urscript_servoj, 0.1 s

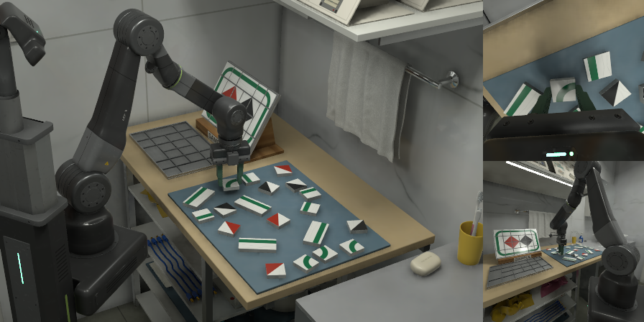R joints 29 33 97 0 50 -67, 412 -267 41, 0 0 -100, 62 -78 0, 47. Torso joints 347. Base. Camera -1330 -1089 1215, 79 36 -50, 42 -91 2
servoj([0.5013, 0.5753, 1.6949, 0.0038, 0.8671, -1.1775])
rq_move(145)
set_torso([0.347])
set_base([0.000, 0.000, 0.0000])

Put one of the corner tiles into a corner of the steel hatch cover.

servoj([0.4419, 0.5497, 1.6668, 0.0036, 0.9216, -1.0393])
rq_move(169)
set_base([0.000, 0.000, 0.0001])
